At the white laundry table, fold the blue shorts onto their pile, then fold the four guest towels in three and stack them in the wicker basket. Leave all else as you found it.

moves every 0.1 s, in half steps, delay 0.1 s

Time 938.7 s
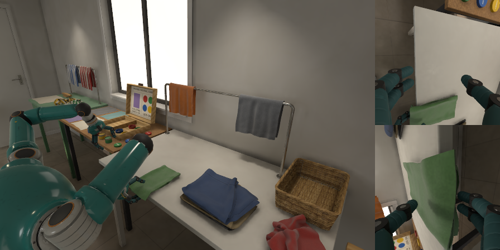C521 R439672462557550565467587462064t500459646i512540647m488540647e457588420 L385629514528591532559458568080t500549645i512452646m488452646e295587486

R500472500t500510498i500491499m500491499
R500474500t500503500i500497500m500497500
R501478502t500501500i500499500m500499500
R501486502t500511498i500491499m500491499
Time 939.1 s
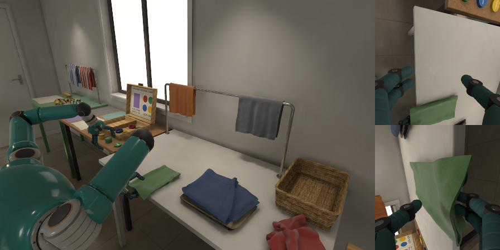C521 R440666462557550565467586462050t500467644i512534646m488534646e458583418 L385629514528591532559458568080t500549645i512452646m488452646e295587486

Rt500500501i500498500m500498500
Rt500508499i500494499m500494499
R500500500t500495502i500503501m500503501
Rt500496501
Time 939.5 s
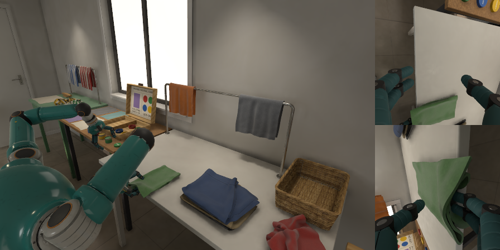C521 R440664462557550565467587462044t500470645i512531646m488531646e459582417 L385629514528591532559458568080t500549645i512452646m488452646e295587486

hold
Ri500501500
hold
hold
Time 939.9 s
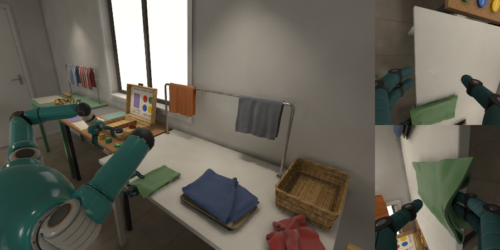C521 R440664462557550565467587462050t500466646i512533647m488533647e459582417 L385629514528591532559458568080t500549645i512452646m488452646e295587486

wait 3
R500502500t500505500i500495500m500495500
R499504498t500508498i500495499m500495499
R499506498t500504500i500497500m500497500
R499506498t500505500i500495500m500495500
R497506497t500504500
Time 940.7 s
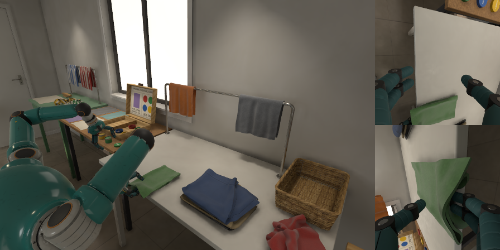C521 R440665462557550565467587462040t500472645i512529646m488529646e459582418 L385629514528591532559458568080t500549645i512452646m488452646e295587486

R497506497t500505500i500492500m500495500
R497506497t500505500i500495500m500495500
R499504498t500505500i500495500m500495500
R499504498t500505500i500495500m500495500
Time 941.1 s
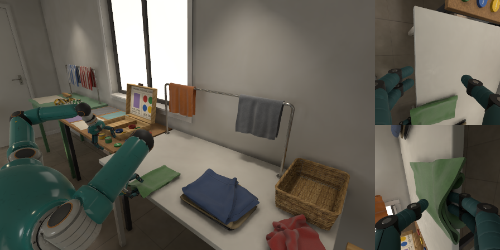C521 R439667461557550565467587462029t500477645i512523646m488524647e458583418 L385629514528591532559458568080t500549645i512452646m488452646e295587486

R497506497t500505500m500495500
R497506497t500505500i500495500m500495500
R497506497t500505500i500495500m500495500
R497506497t500505500i500495500m500495500
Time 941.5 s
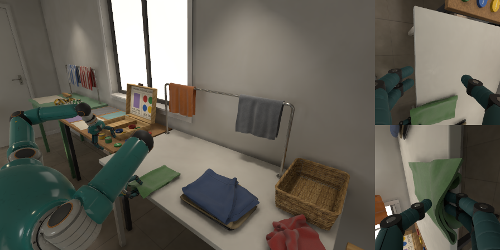C521 R439668461557550565467587462018t500483645i512518647m488519647e458584419 L385629514528591532559458568080t500549645i512452646m488452646e295587486

R499506498t500505500i500495500m500495500
R499506498t500505500i500495500m500495500
R497506497t500505500i500495500m500494500
Rt500506500i500494500m500494500
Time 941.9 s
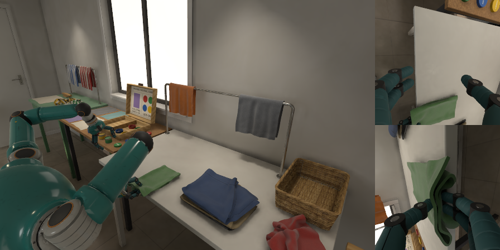C521 R438669461557550565467587462010t500486646i512514647m488514647e457586419 L385629514528591532559458568080t500549645i512452646m488452646e295587486

Rt500507499i500494499m500493499
Rt500503499i500493499m500492499
Ri500492499m500491499
Rt500506497i500496498m500495498
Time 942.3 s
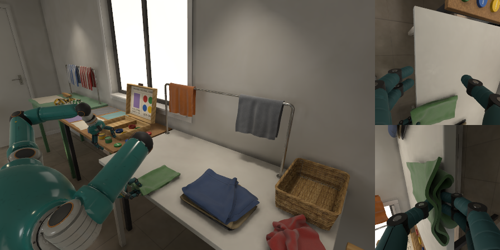C521 R438669460557550565467587462008t500486647i512512648m488512648e457586420 L385629514528591532559458568080t500549645i512452646m488452646e295587486

Rt500520491i500487494m500487493
Rt500532483i500478489m500478488
Rt500538476i500472485m500472484
Rt500536477
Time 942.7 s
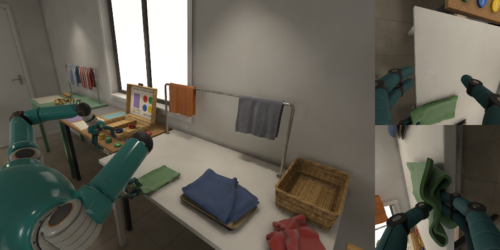C521 R438669460557550565467587462005t500488646i512510647m488510647e457586420 L385629514528591532559458568080t500549645i512452646m488452646e295587486

hold
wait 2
R503486503498500501500
R507470508
R508462509498500501500
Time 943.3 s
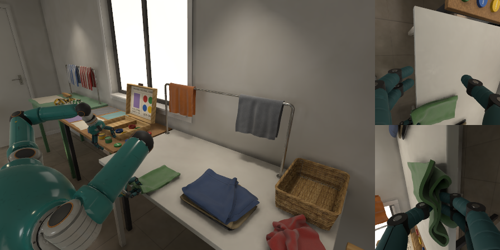C521 R439667461557551565467586462004t500489646i512510647m488510647e458585419 L385629514528591532559458568080t500549645i512452646m488452646e295587486

R509460511497500503500
R512456514497500503500e513458475
R513454515497500503500
R516452518497500503500
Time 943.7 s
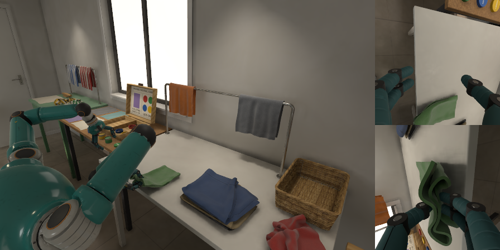C521 R441658463556553564465585460004t500489646i512510647m488510647e461577414 L385629514528591532559458568080t500549645i512452646m488452646e295587486

R520450520497500503500
R522448523497500503500
R522446526497500503500
R523444527495500504500
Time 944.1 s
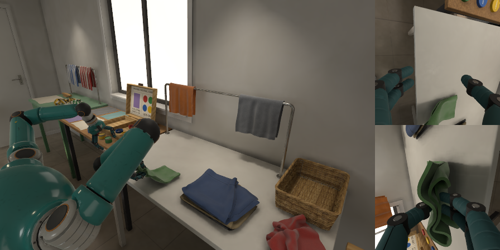C521 R445647468554556562463583458004t500489646i512510647m488510647e466569407 L385629514528591532559458568080t500549645i512452646m488452646e295587486

R525444529495500504500
R526442530497500503500
R526442530495500504500e523486472
R529440531495500504500e529498475
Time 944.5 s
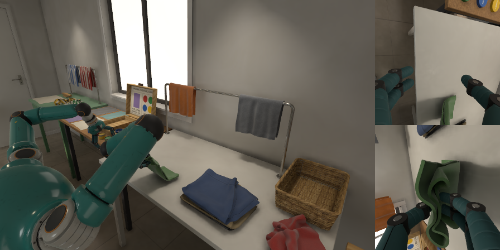C521 R450635475553559561461580455004t500489646i512510647m488510647e470563400 L385629514528591532559458568080t500549645i512452646m488452646e295587486

R530440532495500504500
R533438532495500504500
R532436531495500504500
R532438531495500504500
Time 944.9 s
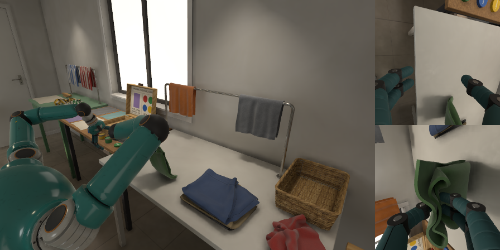C521 R457621482551564558458577452004t500489646i512510647m488510647e475561395 L385629514528591532559458568080t500549645i512452646m488452646e295587486

R530440529495500504500
R529442525495500504500
R527444522497500503500
R527444516498500501500
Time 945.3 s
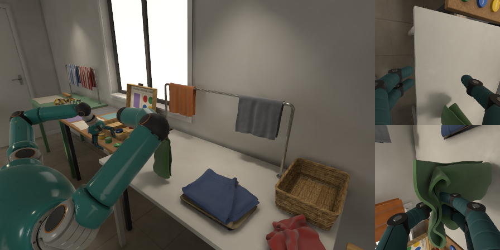C521 R464608488549567555456574449003t500489646i512510647m488511647e475559393 L385629514528591532559458568080t500549645i512452646m488452646e295587486

R528446511498500501500e507504496
R530448504498500501500e510504494
R534454497498500501500
R538454491
